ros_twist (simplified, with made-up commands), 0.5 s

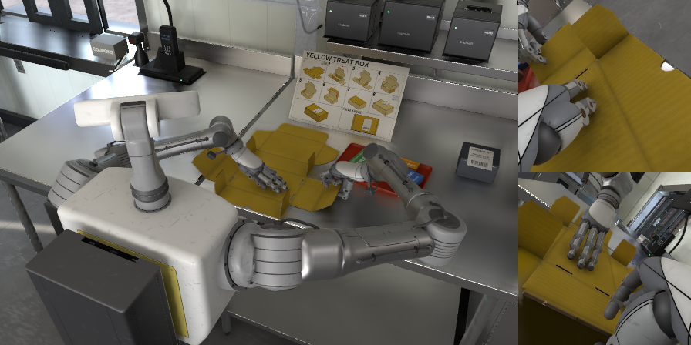R 677 -181 25, 6 31 -95, 18 93 31, 16, tips 16 28 122, 17 74 124, 7 47 80, -11 43 71. L 628 90 -14, 6 3 -100, -4 100 3, 41, tips 31 -107 98, 29 -158 101, 4 -171 103, -19 -158 104. Base. Camera -410 -446 973, 70 34 -62, 43 -90 -1

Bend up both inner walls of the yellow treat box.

right_twist: {linear: {x: -0.012, y: 0.061, z: 0.051}, angular: {x: -0.18, y: 0.03, z: 0.02}}
right_gripper: {position: 0.016}
right_thumb: {thumb_x: 0.000, thumb_y: 0.000, thumb_z: 0.000}
right_index: {index_x: 0.000, index_y: 0.000, index_z: 0.000}
right_middle: {middle_x: 0.000, middle_y: 0.000, middle_z: 0.000}
right_ring: {ring_x: 0.000, ring_y: 0.000, ring_z: 0.000}
left_twist: {linear: {x: 0.000, y: 0.000, z: 0.000}, angular: {x: 0.00, y: 0.00, z: 0.00}}
left_gripper: {position: 0.027}
left_thumb: {thumb_x: 0.002, thumb_y: -0.004, thumb_z: -0.007}
left_index: {index_x: 0.001, index_y: 0.005, index_z: 0.004}
left_middle: {middle_x: 0.001, middle_y: 0.009, middle_z: 0.010}
left_ring: {ring_x: 0.000, ring_y: 0.000, ring_z: -0.002}
cmd_vel: {linear: {x: 0.000, y: 0.000}, angular: {z: 0.000}}
